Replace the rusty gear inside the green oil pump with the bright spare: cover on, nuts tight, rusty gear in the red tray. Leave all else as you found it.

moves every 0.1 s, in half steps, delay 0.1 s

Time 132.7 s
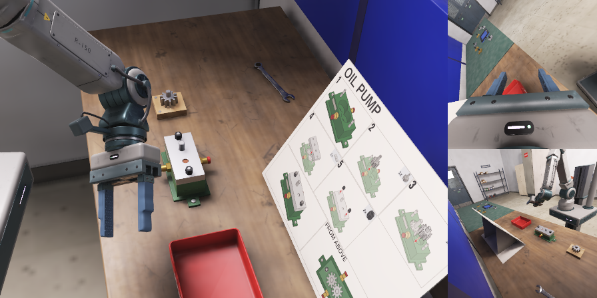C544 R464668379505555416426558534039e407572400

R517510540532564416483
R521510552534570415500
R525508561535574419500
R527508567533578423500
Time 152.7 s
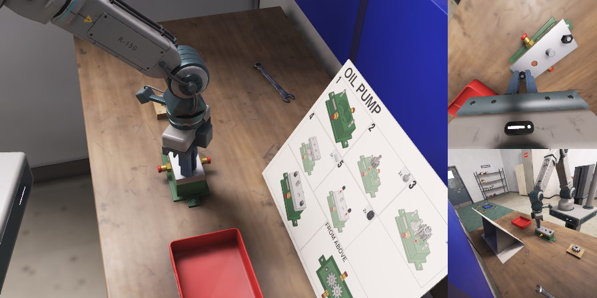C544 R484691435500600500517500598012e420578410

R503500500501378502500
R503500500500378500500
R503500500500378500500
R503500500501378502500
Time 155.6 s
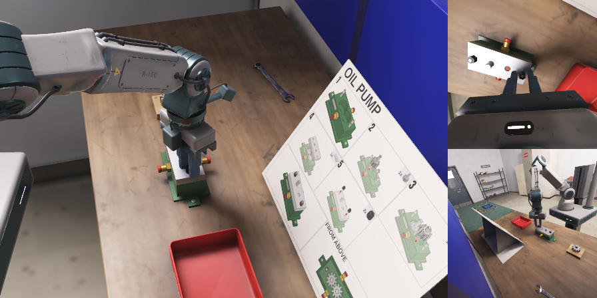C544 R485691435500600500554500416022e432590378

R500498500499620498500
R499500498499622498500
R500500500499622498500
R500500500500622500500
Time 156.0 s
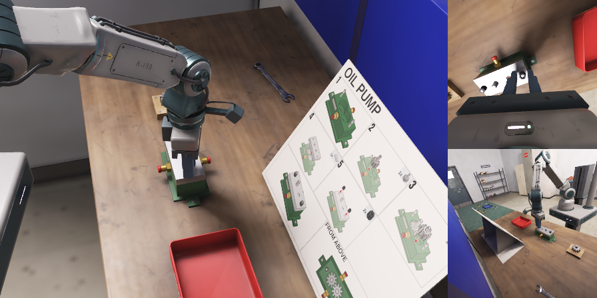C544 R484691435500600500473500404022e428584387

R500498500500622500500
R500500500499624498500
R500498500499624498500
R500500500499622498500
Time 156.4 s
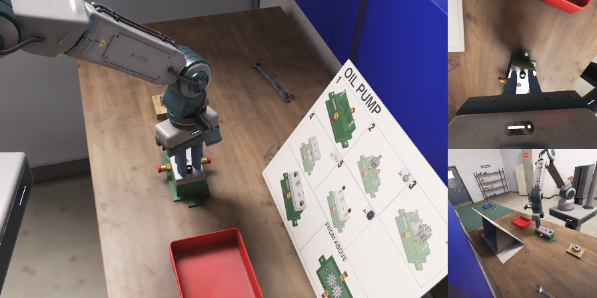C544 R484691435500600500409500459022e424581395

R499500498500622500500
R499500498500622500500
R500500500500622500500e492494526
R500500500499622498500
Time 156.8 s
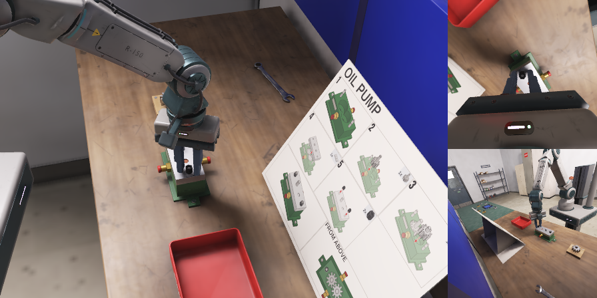C544 R484691435500600500409500542022e422579402

R502500499499622498500
R500498500500622500500
R500500500500622500500
R500500500500622500500
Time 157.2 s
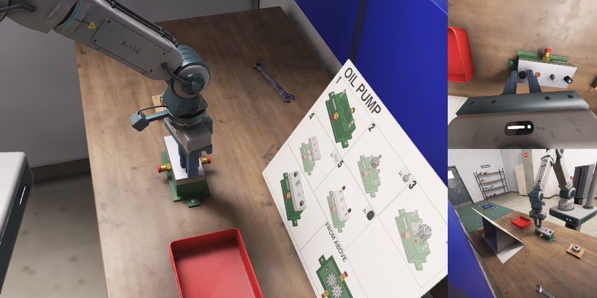C544 R485691435500600500474500596022e420578408

R500500500499622498500
R500500500499622498500
R500500500500622500500
R500500500500622500500
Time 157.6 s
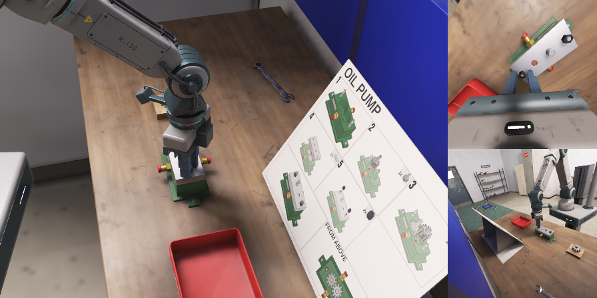C544 R485691435500600500556500583022e418578414

R500500500500622500500
R500500500499622498500
R500500500499622498500
R500500500499622498500
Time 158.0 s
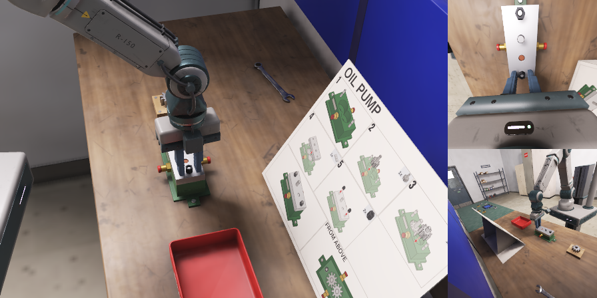C544 R485691435500600500599500511022e417578420

R500500500500622500500
R500500500500610500500e495502521
R500500500500588500500
R500500500500556500478
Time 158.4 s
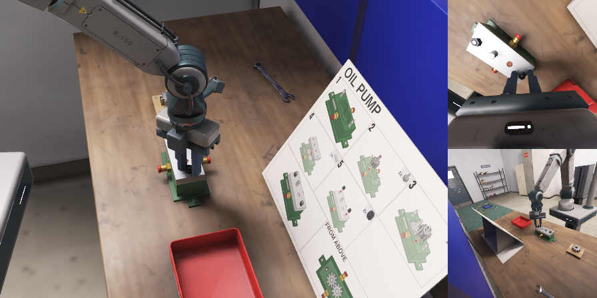C544 R485691435500600500576500436022e416579425

R500500500500526500500
hold
hold
R500498500500472500500
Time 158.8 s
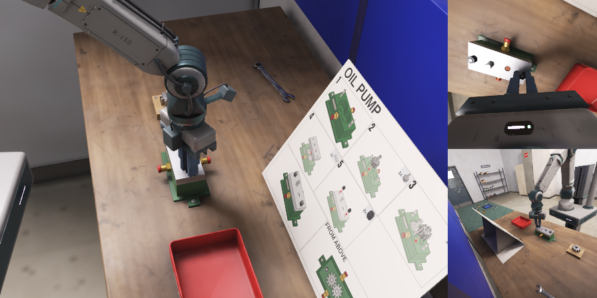C544 R485691435500600501563500423013e415579426

R500498500500426500500
R500498500500392500500
R500498500500380500500
R500498500501378502500
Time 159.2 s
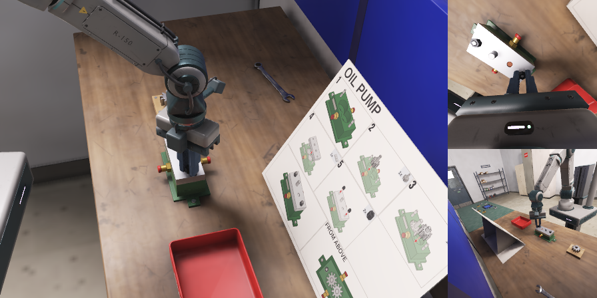C544 R485691435500600500594500467012e416578421

R502498499501378502500
R502498499501378502500
R502498499501378502500
R502498499501378502500
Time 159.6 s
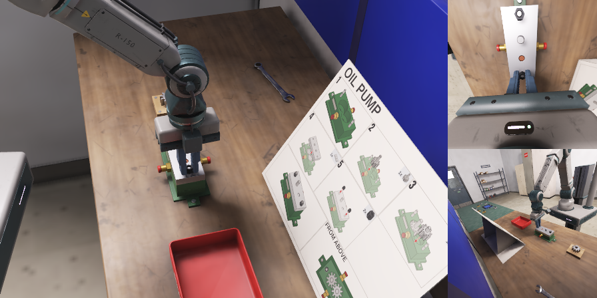C544 R484691435500600500587500550012e418578416

R502498499501378502500
R502498499500376500500
R502498499500376500500
R502498499501378502500
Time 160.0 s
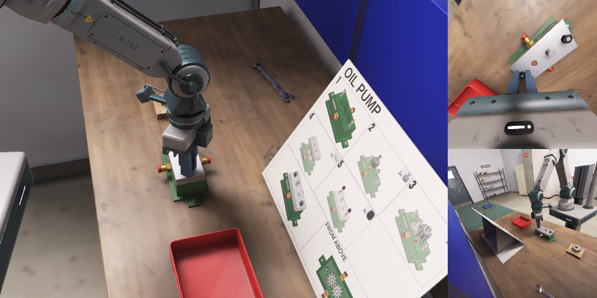C544 R484691435500600500517500598012e420578410

R503498500501378502500
R503498500501378502500e511506464
R503498500501378502500
R503498500503378500500
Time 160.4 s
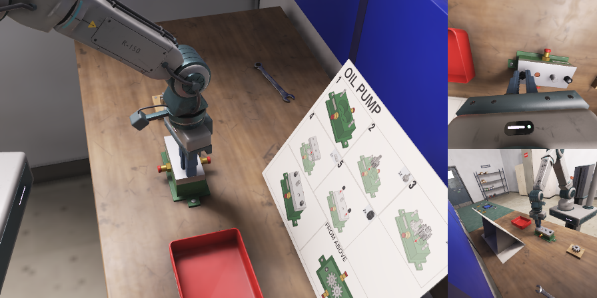C544 R484691435500600500436500577012e422579403

R501498502502378499500
R501498502502378499500
R501498502501378502500
R501498502501378502500
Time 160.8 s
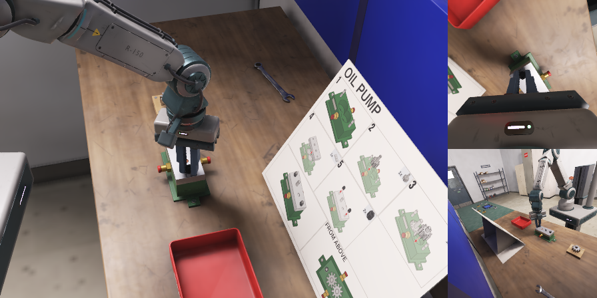C544 R484691435500600500400500502012e424581397

R501500502501376502500
R501500502501376502500
R500500500501378502500e517518455
R500500500501378502500
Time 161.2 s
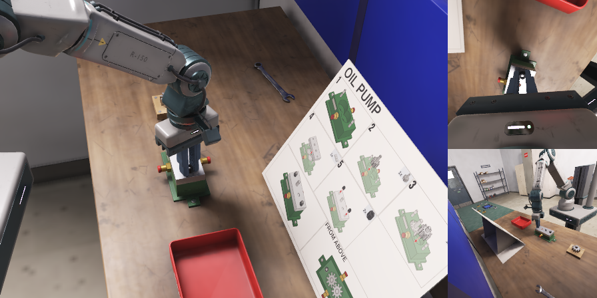C544 R485691435500600499434500425012e427583389

R500500500501378502500
R498500501501378502500
R498500501501378502500
R500500500501390502500
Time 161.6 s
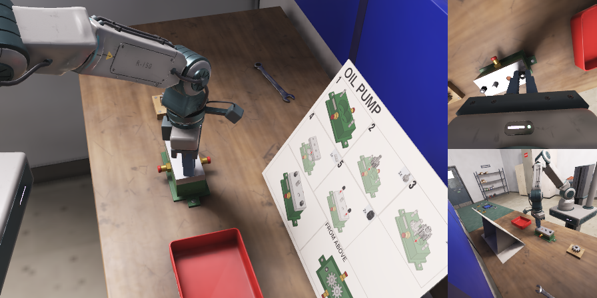C544 R485691435501600500515500401012e430588381

R500498500501414502500
R498498501501444502500
R500494500
R500492500500494500500
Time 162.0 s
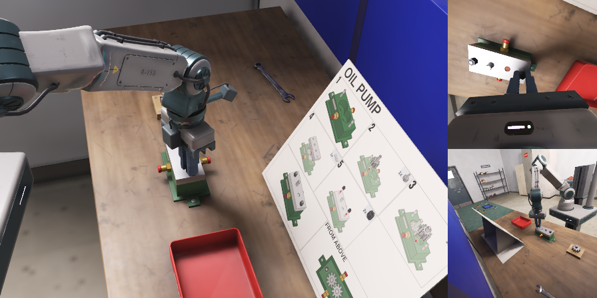C544 R484690435500600500564500423012e432591376

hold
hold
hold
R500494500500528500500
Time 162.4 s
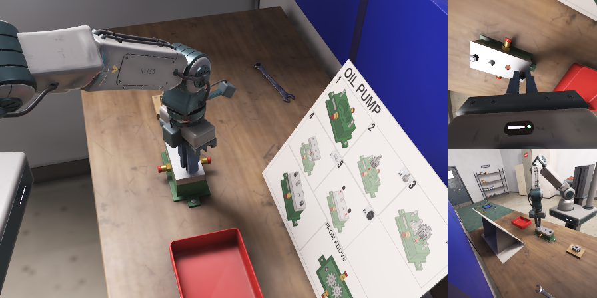C544 R485689435500600500564500423012e432591376

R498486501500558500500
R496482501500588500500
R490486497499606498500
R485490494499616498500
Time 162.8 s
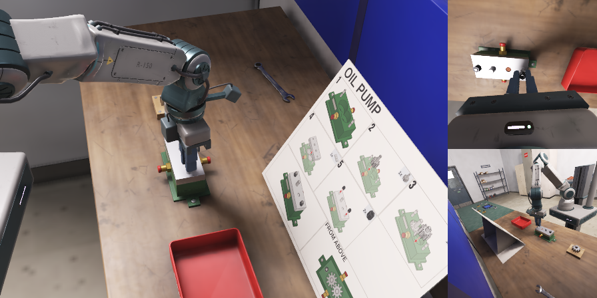C544 R484687435500600500523500403013e427585382

R480492493499618498500
R474494492500618500500
R468498491500618500500
R463502487500618500500
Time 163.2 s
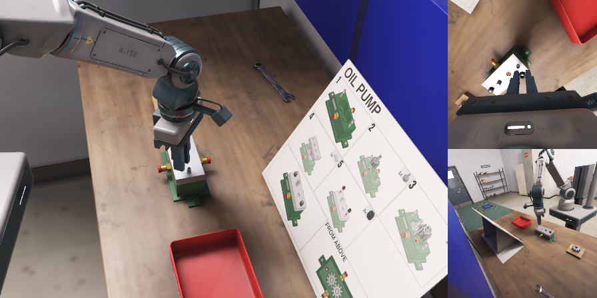C544 R480686433501600500444500417013e419578390

R460508487500618500500
R460514487498620501500
R463520490498620501500
R468524491499618498500
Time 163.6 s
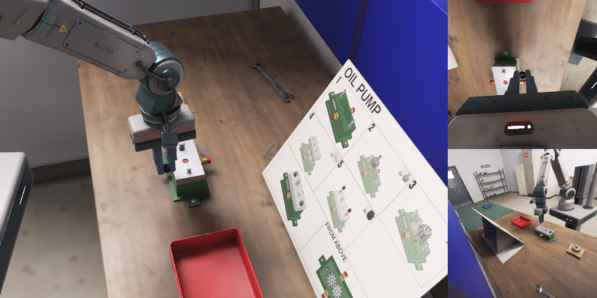C544 R472688431500600500401500487012e412574396

R477526492499614498500
R486528495500600500500
R493530498500578500500
R496540498500546500500
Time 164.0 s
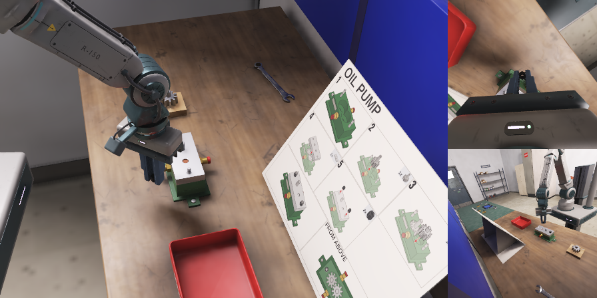C544 R468694429500600500419500558012e412574401

R497546500
R500546500
R500538500
R500530500
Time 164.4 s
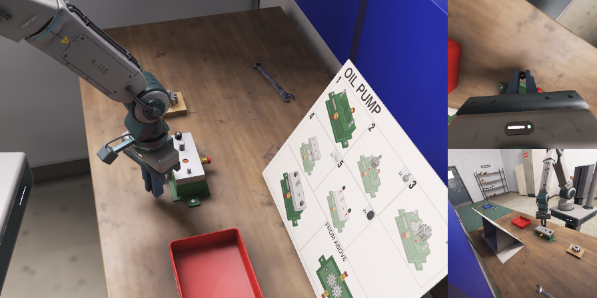C544 R467703429500600500427500569012e418577402

R500522500
R500512500
hold
hold
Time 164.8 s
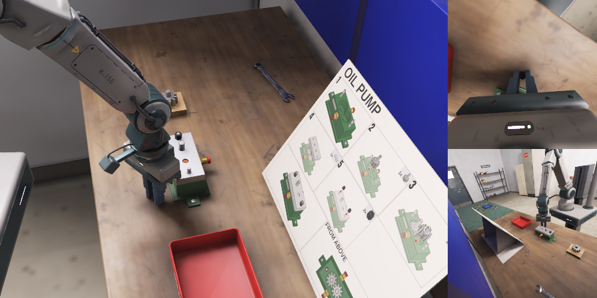C544 R467706429500600500427500569012e420578403

R500500500500500500510
hold
hold
hold
